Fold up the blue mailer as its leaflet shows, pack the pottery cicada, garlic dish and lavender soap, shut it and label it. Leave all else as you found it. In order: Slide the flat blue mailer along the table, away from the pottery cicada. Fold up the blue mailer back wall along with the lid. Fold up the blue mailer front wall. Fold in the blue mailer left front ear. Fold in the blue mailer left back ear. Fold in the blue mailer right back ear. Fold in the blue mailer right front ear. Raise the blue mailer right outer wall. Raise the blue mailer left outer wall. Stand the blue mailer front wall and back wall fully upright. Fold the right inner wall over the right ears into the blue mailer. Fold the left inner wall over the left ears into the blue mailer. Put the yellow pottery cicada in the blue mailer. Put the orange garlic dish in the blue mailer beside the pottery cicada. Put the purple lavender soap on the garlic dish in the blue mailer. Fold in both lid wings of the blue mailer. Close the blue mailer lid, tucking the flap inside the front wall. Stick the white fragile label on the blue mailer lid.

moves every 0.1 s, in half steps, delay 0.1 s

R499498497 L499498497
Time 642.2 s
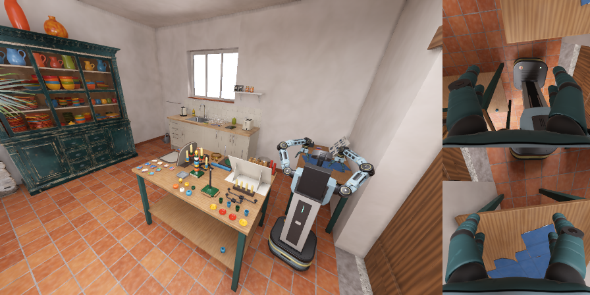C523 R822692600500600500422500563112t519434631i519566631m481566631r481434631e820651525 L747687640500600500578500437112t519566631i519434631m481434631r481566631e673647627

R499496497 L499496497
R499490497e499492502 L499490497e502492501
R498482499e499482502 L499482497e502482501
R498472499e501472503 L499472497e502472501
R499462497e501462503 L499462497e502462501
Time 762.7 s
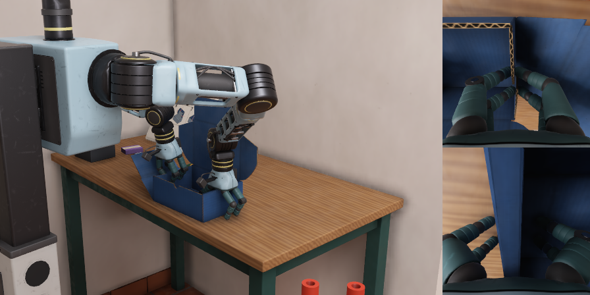C516 R503653606500600501430499572058t519462620i519536619m481537619r481463620e520553546 L465641646515598514431500573000t518504628i519488628m481493627r481509627e387564660

Ri500507502m500507502 L496414504t500515501i500488501m500487501r500512501e490460512
Ri500506502 L492398508t500529503i500475503m500474504r500526503e484452514
Ri500504502m500504502 L490414508i500480503m500478504r500522503e484458512
L494446506t500516502m500484503
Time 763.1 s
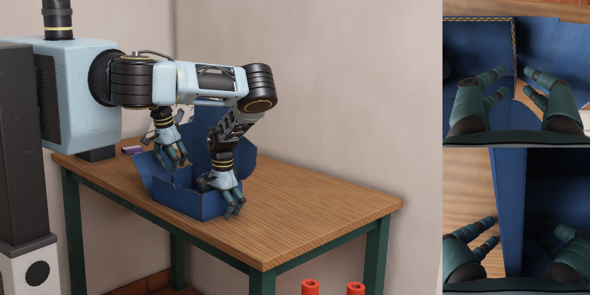C516 R503653606499600501430499572062t519462620i519540620m481540621r481463620e520553546 L464628647515598514431500573036t518525630i519473630m481476629r481525630e385559661

Rm500502501 Lm500492501r500507501
Ri500501501m500501501 Lt500503500
hold
Ri500500501m500499500 Lt500501500
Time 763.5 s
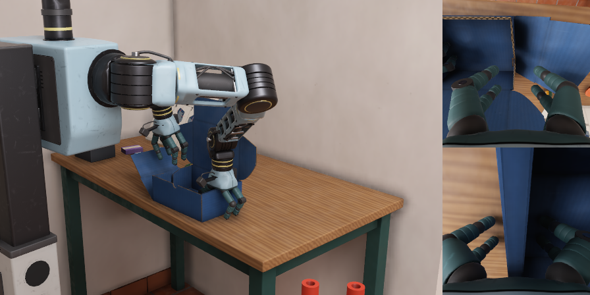C516 R503653606499600501430498571063t519462620i519541621m481541621r481463620e520553546 L464623647515598514431500573055t518536631i519465631m481465631r481535631e384555662

Lm500499500
Ri500499500m500498500
Ri500498500 L500500500
Rm500498500
Rm500497500 L500500500
Ri500498500
Ri500498501m500497500
Ri500497501
Rm500497500
Rm500496500 Li500499500r500501500
Lt500505501i500495501m500495501r500505501
Ri500496500 Lt500514502i500485502m500485502r500515502
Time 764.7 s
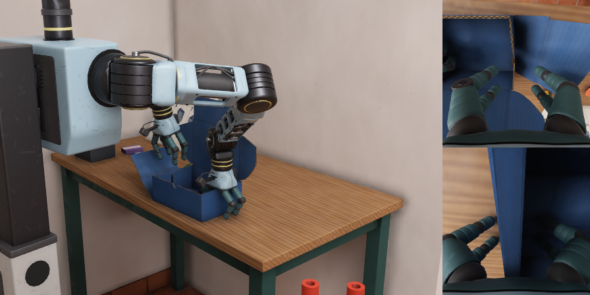C516 R502653607499600501430499571061t519462620i519540620m481539620r481463620e520553546 L464623648515598514431500573056t518536631i519464631m481465631r481536631e384555662

Rm500497500 Lt500522501i500476501m500476501r500524501
Lt500521499i500475499m500475499r500525499
Lt500517498i500482498m500482498r500518498
hold
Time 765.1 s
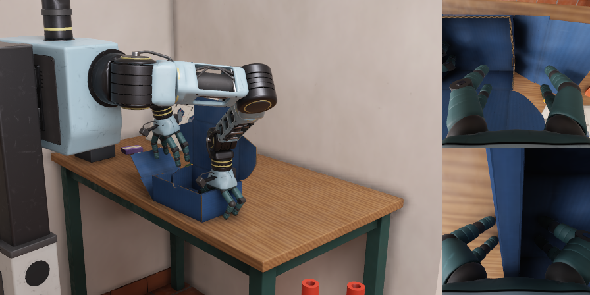C516 R502653607499600501430499571061t519462620i519539620m481538620r481463620e520553546 L464623648515598514431500573097t518557633i519444633m481444633r481556633e384555662

Ri500495501
hold
L496496502498500498500t500494500i500505500m500506500r500495500
L474476522484502494500t500488500i500511500m500512500r500489500
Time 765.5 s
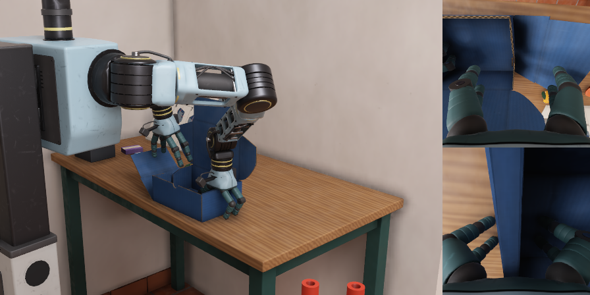C516 R502653607499600501430499572061t519462620i519539620m481537620r481463620e520553546 L464623648515598514431500573112t518566631i519435631m481435631r481565631e384555662

L450456546470502488500t500489500i500511500m500512500r500489500
Ri500494500 L430442564458504484500t500489499i500510499m500511499r500490499
L422442572454504480500t500489500i500510500m500511500r500490500
L422460574450504476500t500489495i500511498m500512494r500489498
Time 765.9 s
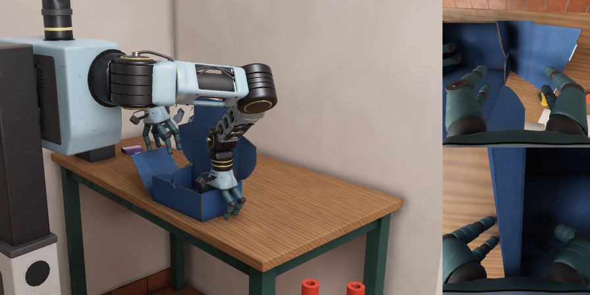C516 R502653607499600501430499572061t519462620i519539620m481537620r481463620e520553546 L456616655522598497433517572088t518551631i519447631m481449631r481553631e371554664

Ri500494500 L422488574446504470500t500487488i500511492m500513488r500489492
Rm500500501 L422524576442504462500t500493491i500512487m500507491r500488487
L422554578440502456500t500495492i500506491m500506492r500494491
Rm500501500 L424576580442502454500t500497496i500505492m500503495r500495492
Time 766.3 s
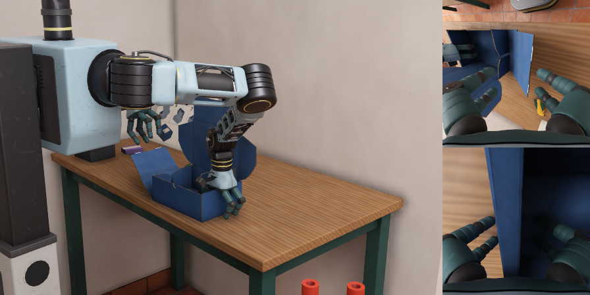C516 R502653607499600501430499572059t519462620i519537620m481537620r481463620e520553546 L442615667538586465441551563061t518538621i519461623m481462622r481539623e352555661

L432588572446500456500t500495498i500507500m500508498r500494500e520558492
Ri500496501m500501501 L456598546460500464500t500499498i500502497m500501498r500498497
Ri500497501 L484604516476500476500t500500499
Rm500502501 L518594480r500501498
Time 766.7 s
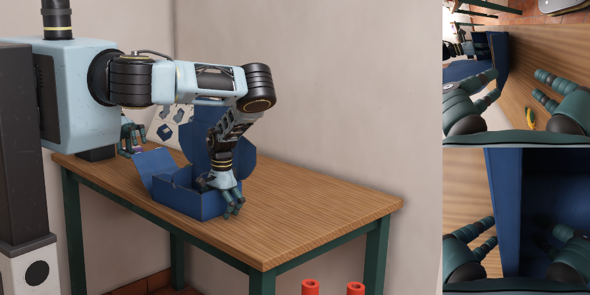C516 R502653607499600501430499572058t519462620i519536620m481537620r481463620e520553546 L432630678556560443458580543052t518534618i519466619m481466618r481534619e352564659

Ri500498501 L542570454498500498500i500499499
L556522442508500510500
Ri500498501m500502501 L558476438518500518500
L558442438526500524500
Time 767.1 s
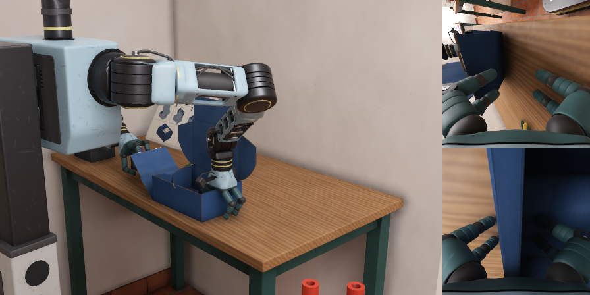C516 R502653607499600501430499572058t519462620i519537620m481537620r481463620e520553546 L439640672556560442458580542054t518535618i519465618m481465618r481535618e358572658

Ri500499501m500503501 L558426438530500526500e488440518
L562426434530500526500e510442520
L566434430530500528500
L570450426528500528500
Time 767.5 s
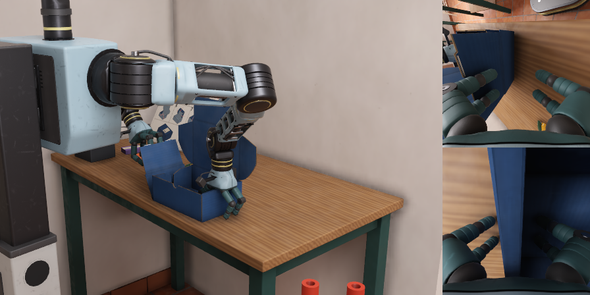C516 R502653606499600501430499572059t519462620i519537620m481537620r481463620e520553546 L449629661545576454447565555054t518535618i519465618m481465618r481535618e356563660

L572466424528500526500
Ri500499500 L572488426526498524500
Rm500503500 L568506430524498524500
Ri500500501 L560530436526500526500e608492498
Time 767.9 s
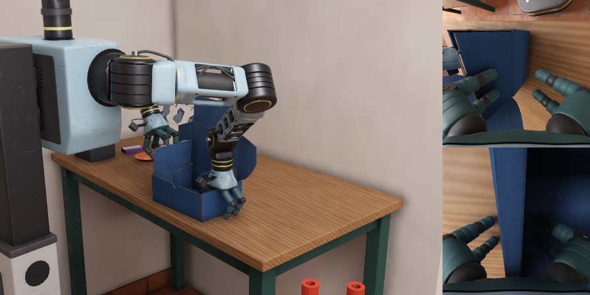C516 R503653606499600501430499572059t519462620i519537620m481538620r481463620e520553546 L460625649532589467438546564053t518535618i519465617m481465618r481535618e366557663

L552550446530500530500i500499501
Rm500503501 L538564460536500534500i500498501
Rm500503501 L524568474538500536500
Ri500500501 L512550486530500526500i500497501m500498501
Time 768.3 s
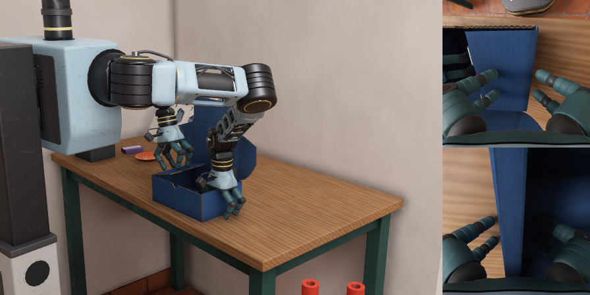C516 R503653606499600501430499572059t519462620i519537620m481538620r481463620e520553546 L468633641515597484432522570053t518535618i519466617m481466617r481535618e385557662

L504528494
Ri500500501
hold
Lm500501500
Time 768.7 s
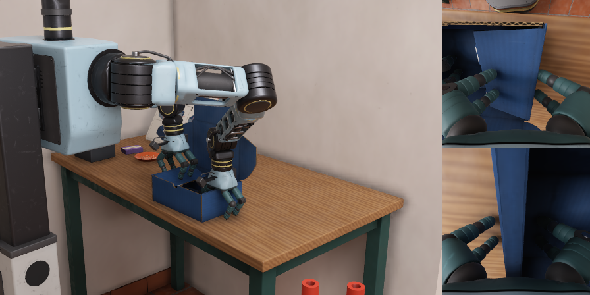C516 R503653606499600501430499572059t519462620i519538620m481539620r481463620e520553546 L469637641507600494431509571055t518535618i519465618m481464618r481535618e395557659

hold
Rm500502500 L498512500502500504500i500507495m500508494
L492526508510500510500
Rm500501501 L490540512516502518500i500507495
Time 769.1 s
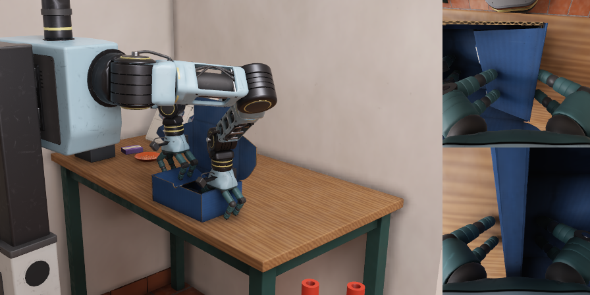C516 R503653606499600501430499572059t519462620i519538620m481539620r481463620e520553546 L469638641506600495431507572052t518535618i519467616m481468616r481535618e395557659

L488548514522500522500i500505496m500504496
L488546510524500524500i500501499m500500499
L488542508526500524500t500495499i500505499m500505499r500493498
L490532508524500522500i500504500
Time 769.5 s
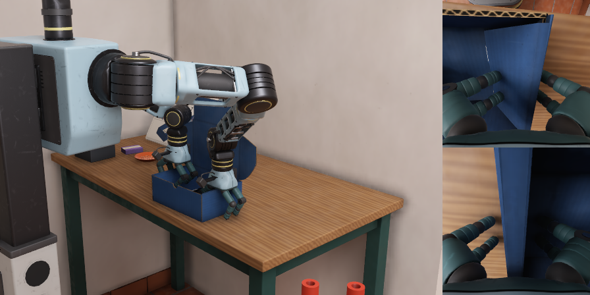C516 R503653606499600501430499572060t519462620i519538620m481539620r481463620e520553546 L467646643493600507431490572047t518535618i519472612m481473611r481535618e402559656

Rm500500501 L492522508520500518500t500495497i500505498m500504499r500492497
L492514508514500514500t500496497
Rm500499500 L492508508t500495496m500502499r500495496
L492504506t500495496i500502498m500502498r500495495
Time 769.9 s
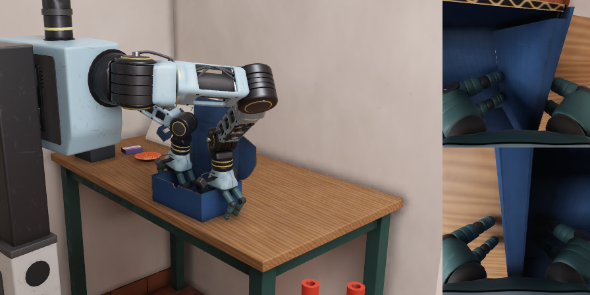C516 R503653606499600501430499572060t519462620i519538620m481539620r481463620e520553546 L466649645483597518433475570035t518528614i519477610m481477610r481527615e408561651

L492502506i500502498m500502498e502494500
L492502506t500498498r500497497
Rm500498500 Lr500499499
L492500506
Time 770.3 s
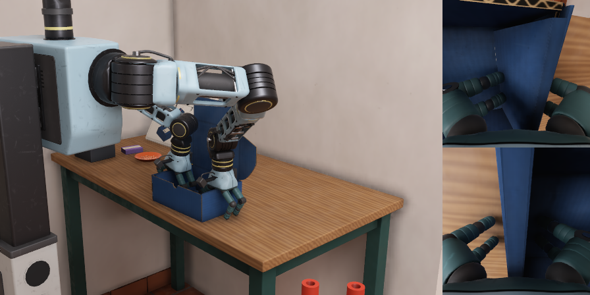C516 R503653606499600501430499571060t519462620i519538620m481539620r481463620e520553546 L465650645482597519433474570031t518524611i519477609m481477608r481522610e409561651

L492500508
Rm500497500
Rm500497501
L494500506
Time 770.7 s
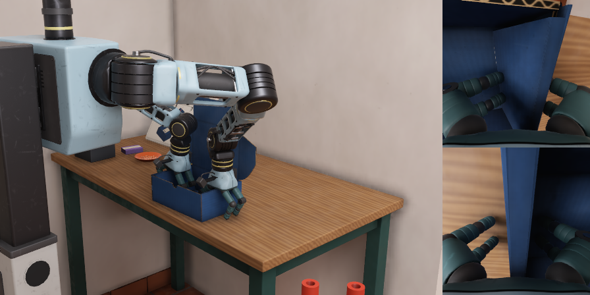C516 R503653606499600501430498572061t519462620i519539620m481539620r481463620e520553546 L464650646482597519433474570031t519524610i519477609m481477608r481522610e408561651

Ri500498501
Ri500497501 L494500506
hold
Rm500497500
Ri500496501
Rm500496500
hold
Ri500495500
L500502500498500498500
Ri500494500 L504504496496500496500
Rm500498500 L504504494494500492500
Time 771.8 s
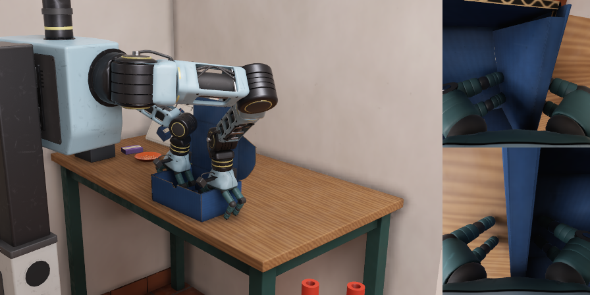C516 R503653606499600501430498572061t519462620i519539620m481537620r481463620e520553546 L464650646482597518433475570031t519524610i519477609m481477608r481522610e408561651

L502502496490500490500t500498498i500505499m500505499r500497497
L500500498486500486500t500496497i500507498m500507499r500496497
Rm500500501 L500500500484500486500
L498500502482500484500
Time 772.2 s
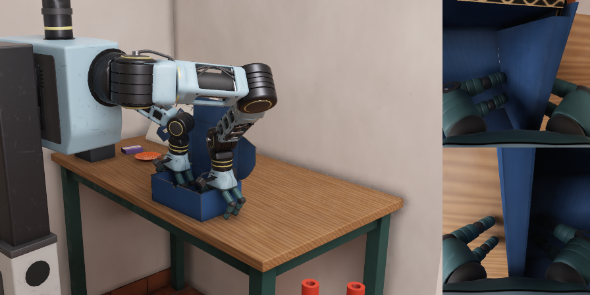C516 R502653607499600501430499572060t519462620i519539620m481536620r481463620e520553546 L465650645488598513432483571025t519521608i519481608m481481608r481520608e406561653

Ri500494500 L496500502482500484500m500505498
L496500502482500482500t500499499i500505498r500497498
Rm500500501 L496500502482500482500t500498499i500506497m500506496
L496500504482500482500m500507497r500497499
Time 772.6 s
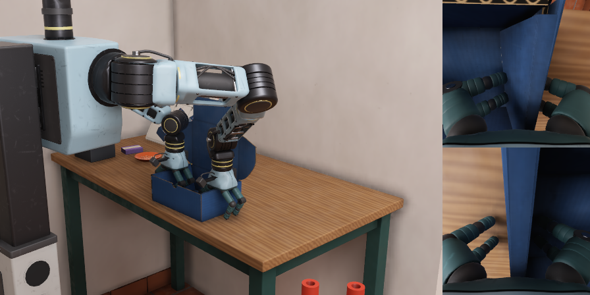C516 R503653606499600501430499572058t519462620i519536620m481537620r481463620e520553546 L465651645497600503431496572022t519520607i519481608m481481609r481519607e400562656

Ri500498501 L496500504482498484500i500507496m500508496r500497499
L496500504488500488500t500498499m500508495r500496499
Ri500499501 Li500508495m500509494
Rm500499500 L496498504496500496500t500498499i500508495r500496499
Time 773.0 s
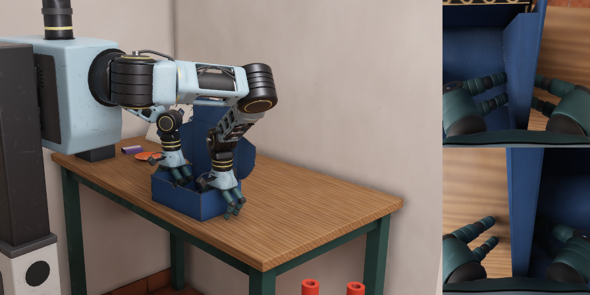C516 R503653606499600501430499572057t519462620i519536620m481538620r481463620e520553546 L466651645505600495431507572021t519519607i519482608m481482609r481518606e395563658

Ri500500501 Lt500498499i500509494m500510493
Rm500499500 Li500509494m500510493r500496499
Lt500498499i500509494m500510493r500496499
Ri500501501 Lt500497498i500509494m500510493r500495499
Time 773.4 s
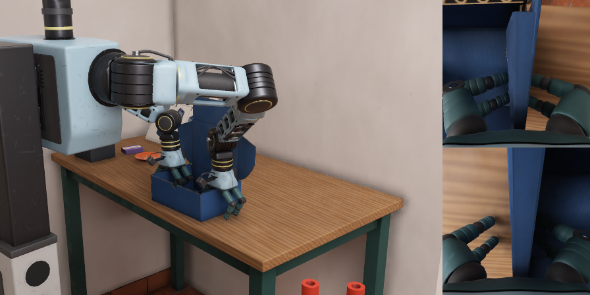C516 R503653606499600501430499571058t519462620i519536620m481538620r481463620e520553546 L465651645506600494431508572017t519518607i519484607m481484608r481517606e394563658

Li500508494m500509493
Lt500497498i500508494m500509493r500495498
Ri500502501 Lm500508493r500495498
Lt500497497i500507494m500508493r500495498
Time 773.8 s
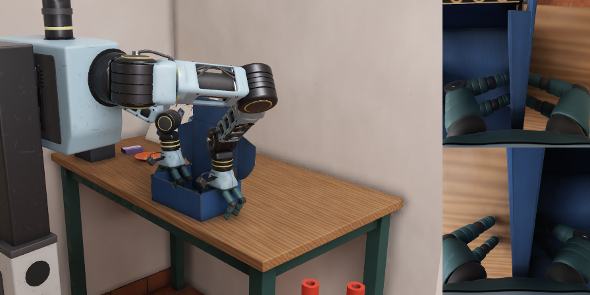C516 R503653606499600501430499571058t519462620i519536620m481538620r481463620e520553546 L465651645506600494431508572013t519516607i519487606m481487607r481515605e393563658

Ri500503501 Li500507494m500508493r500495498
Lt500497497r500495498
Lr500494497
Ri500504501 Lt500496496i500506495m500507493
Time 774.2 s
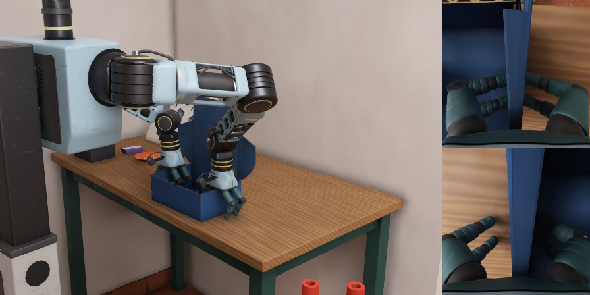C516 R503653606499600501430499571058t519462620i519536620m481538620r481463620e520553546 L465651645506600494431509572009t519515606i519490605m481490605r481514605e393563658

Lr500494497
Ri500505501 Lt500491495i500511494m500512493r500489496
Rm500498500 Lm500512493r500488496
Lt500491494i500510494r500488494
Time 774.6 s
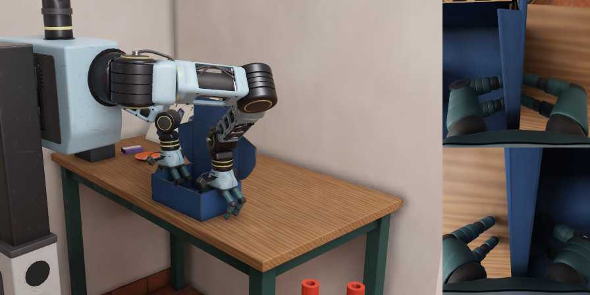C516 R503653606499600501430499571058t519462620i519536620m481538620r481463620e520553546 L465651645506600494431509572004t519513606i519492604m481492604r481512605e393563658

Ri500506501 L498498500502500502500t500494496i500508495m500509494r500491496
L496498504504500504500t500496498i500505497m500506496r500494498
Rm500498501 L494500504508500508500t500497498i500503498m500505497r500496499
Ri500506502 L496504504510500510500t500498498i500502499m500503498r500497499
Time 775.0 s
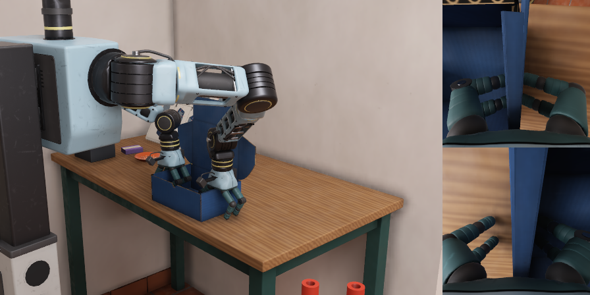C516 R503653606499600501430499571060t519462620i519538619m481538620r481463620e520553546 L465651646505600495431507572005t519513607i519492606m481492606r481512607e393563658

L496510502508500508500t500498498i500501499r500498499
L496516502506500506500t500498499i500501500m500502499r500498500
L496522500t500499499r500499500
L496528500i500500501m500501500
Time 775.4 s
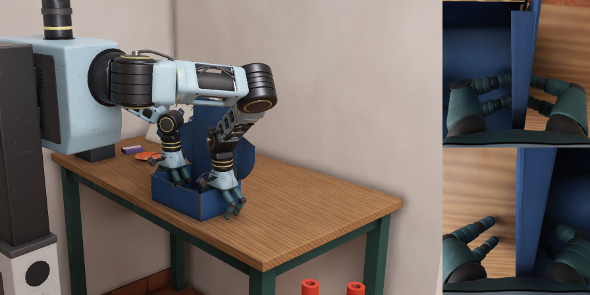C516 R503653606499600501430499572061t519462620i519539620m481538620r481463620e520553546 L465651646501600500431501572005t519513607i519491606m481492606r481512607e396563657

Ri500504501 L496532500
Ri500503501 L498528500
L496524500t500500501r500498499
hold
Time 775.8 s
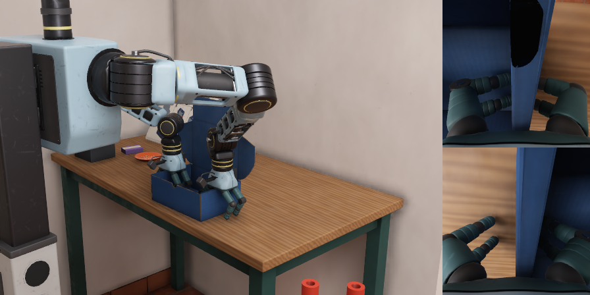C516 R503653606500600501430499572061t519462620i519539620m481538620r481463620e520553546 L465654646501600501431500572006t519513606i519491607m481491606r481513607e397564656

Li500501500
Lr500499500
hold
Ri500502501
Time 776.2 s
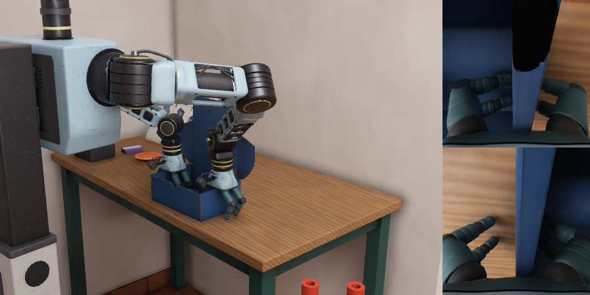C516 R503653606500600501430499572061t519462620i519539620m481538620r481463620e520553546 L465654646501600501431500572007t519514607i519491607m481491606r481513606e397564656

L496518500m500501500
R498498500m500499500 L496502500i500501500m500501500r500499500e502494502
R496484502 L496478500t500501500i500499500m500499500r500501500
R496452502498502498500 L496444500t500503500i500497500m500497500r500503500
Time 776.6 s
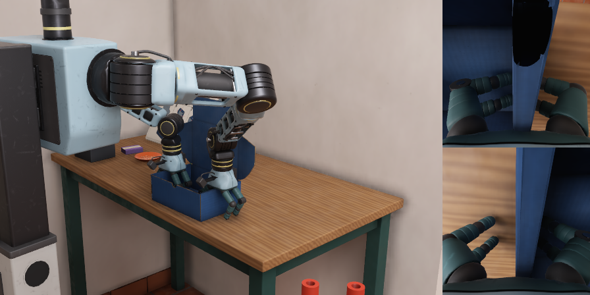C516 R503653606499600501430499572061t519462620i519539620m481538620r481463620e520553546 L464654646500600501431500572007t519514607i519491607m481491606r481513607e397564656

R494416500i500499500 L498410500t500505500i500495500m500495500r500505500
R494388496m500501500e512436480 L496386496t500511503i500485502m500484502r500512503e488468514
R496378496i500498499e510432478 L496378496t500509502i500486503m500485503r500510503e484442516
R498382498 L498382498t500506502m500489503e486436514
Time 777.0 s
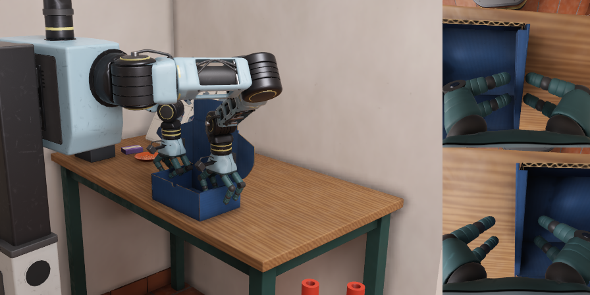C516 R502639606500600501431500572061t519462620i519540621m481537620r481463620e522546544 L464639646500600500431500572024t519522609i519482608m481482607r481521608e394558659

R500396500 L498396500
R500430500 L498430500
hold
R498488498 L498488498
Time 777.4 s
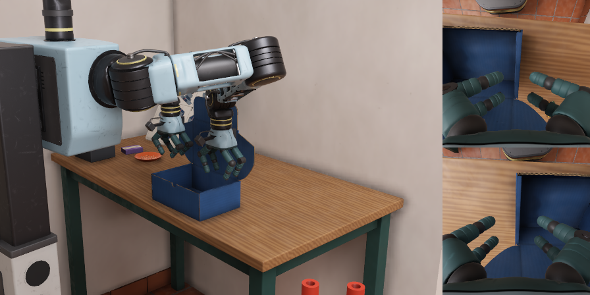C516 R502623607501600501431500572060t519462620i519538620m481538620r481462620e523537539 L464623646501600500431500572034t519525610i519475610m481475610r481525610e391549661

hold
hold
hold
Lt500502503i500498503m500498503r500502503
Lt500511512i500489512m500489512r500511512
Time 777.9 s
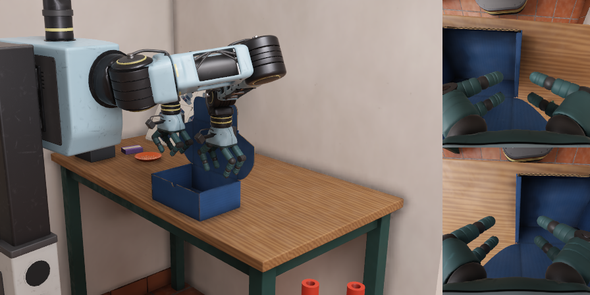C516 R502622607500600500431500572060t519462620i519538620m481538620r481462620e523537539 L464622646500600500431500572035t519526610i519475610m481474610r481525610e391548661

Lt500524519i500475520m500475520r500525520
Lt500531517i500466518m500466518r500534518
Lt500528509i500471511m500471511r500529511
Li500484503m500484503r500516503
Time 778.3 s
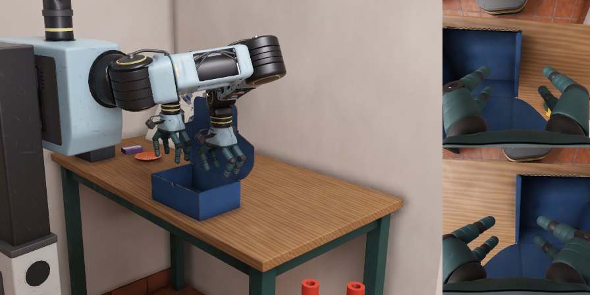C516 R502622607500600500431500572060t519462620i519538620m481538620r481462620e523537539 L464622646500600500431500572091t519554631i519447630m481447630r481553630e391548661

Lt500508500i500491500m500492500r500509500
hold
hold
Rt500499501i500501501m500502501r500498501 Lm500499500
Rt500492506i500508506m500508506r500491506
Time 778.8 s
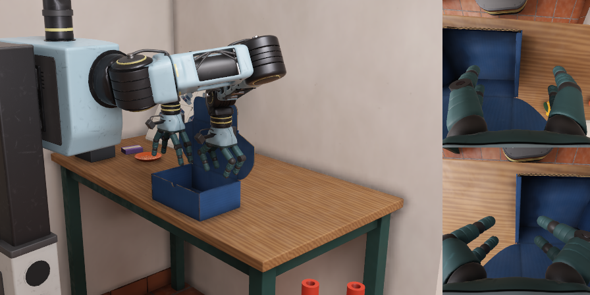C516 R502622607500600500431500572060t519462620i519538620m481538620r481462620e523537539 L464622646500600500431500572112t519566631i519434631m481434631r481566631e391548661

Rt500482510i500518510m500518510r500481510
Rt500478510i500524510m500524510r500476510
Rt500482506i500520506m500520506r500480506
Rt500491502
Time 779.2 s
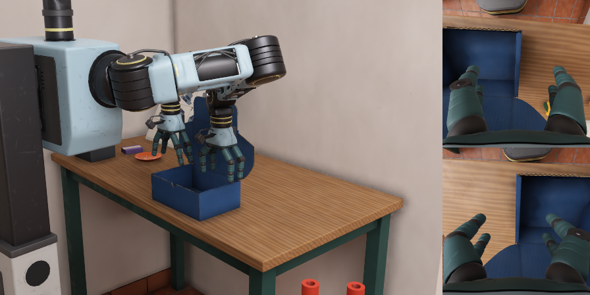C516 R502622607500600500431500572101t519441631i519558631m481558631r481442630e523537539 L464622646500600500431500572112t519566631i519434631m481434631r481567631e391548661

Rt500495500m500505500
Rt500498499
hold
R488490478 L480500520500490500500t500488500i500512500m500512500r500488500
R470474440 L448500558500474500500
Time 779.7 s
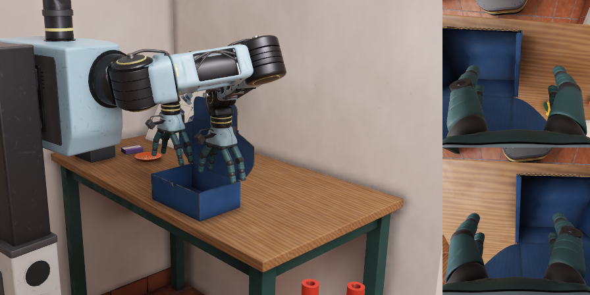C516 R502622607500600500431500572112t519434631i519566631m481566631r481434631e523537539 L464622646500600500431500572112t519566631i519434631m481434631r481567631e391548661

R464464404 L418498592500458500500t500489499i500510499m500511499r500489499
R474468378e518478396 L400498610500450500500t500490499i500509499m500510499r500490499
R496478368e514488378 L400500616500448500500t500490500i500510500m500511500r500489500
R516490362e506512360 L412506622500448502500t500496501i500505501m500505501r500494501
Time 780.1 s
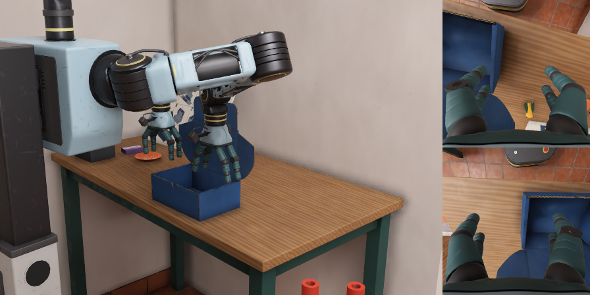C516 R498618594501600501431500572112t519434631i519566631m481566631r481434631e526533528 L453622659501600500418501557089t519552631i519446631m481447631r481553631e379548664

R528498360e494540340 L430512630500448502500t500487500i500520500m500520500r500480500
R532500358e476558324 L450518638500448502500t500498500i500504500m500503500r500497500
R526500380e466552352 L466528632502452502500i500501499m500500499
R516500424e472532414 L476546612502458500500
